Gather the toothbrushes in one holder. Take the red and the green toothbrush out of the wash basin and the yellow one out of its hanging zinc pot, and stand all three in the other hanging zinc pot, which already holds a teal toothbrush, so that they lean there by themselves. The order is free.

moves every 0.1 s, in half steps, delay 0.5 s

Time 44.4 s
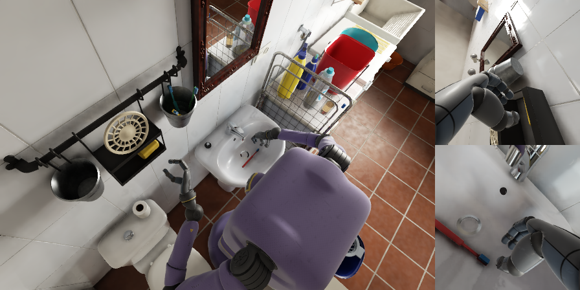C563 R593847433512599490425515564025t517520605i526561606m507561606e657759388 L471718333414479546450544426026t517481606i526439606m507439606e481749223

R506538486
R504526494
R503512496
R501502497
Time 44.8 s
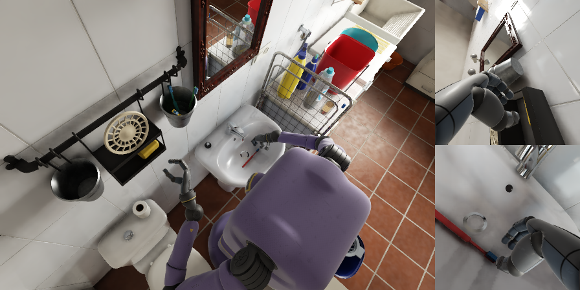C563 R594852429512599490425515564025t517520605i526561606m507561606e657761386 L471718333414479546450544426026t517481606i526439606m507439606e481749223

hold
hold
Rt500504500i500496500m500496500
hold
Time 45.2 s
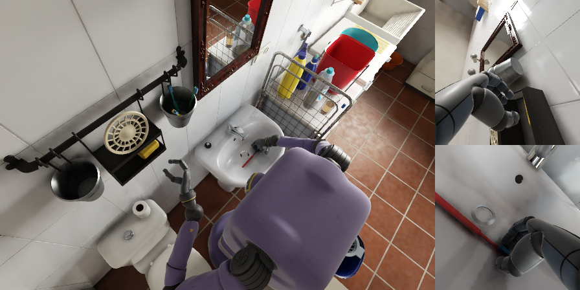C563 R595859427511599490425515564025t517520605i526561606m507561606e654764384 L471718333414479546450544426026t517481606i526439606m507439606e481749223

Ri500496500m500496500
Rt500503500i500496500m500496500
Ri500496500m500496500
Rt500503500i500496500m500496500
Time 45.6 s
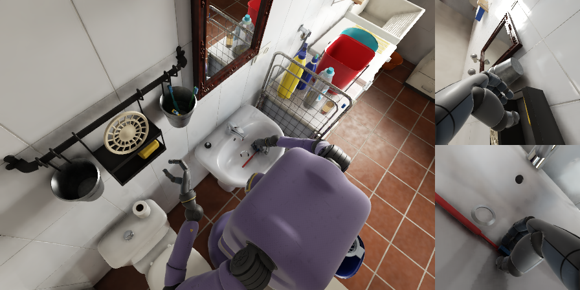C563 R595859427512599490425515564025t517520605i526561606m507561606e653765383 L471718333414479546450544426026t517481606i526439606m507439606e481749223

Ri500496501m500496501
Rt500503501i500496501m500496501
Rt500503500i500496500m500496500
Rt500498500i500495500m500495500
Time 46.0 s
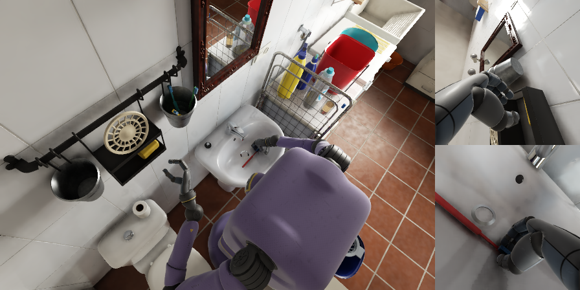C563 R595860427511599490425515564015t517524605i526555606m507555606e653765383 L471718333414479546450544426026t517481606i526439606m507439606e481749223

Rt500501500i500499500m500499500
Rt500508498i500496498m500498499
Rt501514496i500494496m500497498
Rt501516494i500491495m500495497
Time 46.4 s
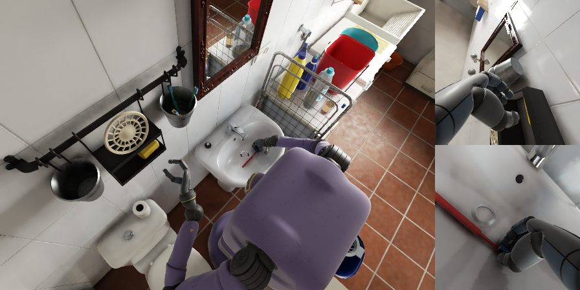C563 R595860427512599490425515564008t517527606i526550607m507550607e653765383 L471718333414479546450544426026t517481606i526439606m507439606e481749223

R500488500t501514495
R496470502498500501500i500490496
R495448504
R496430502t502514496
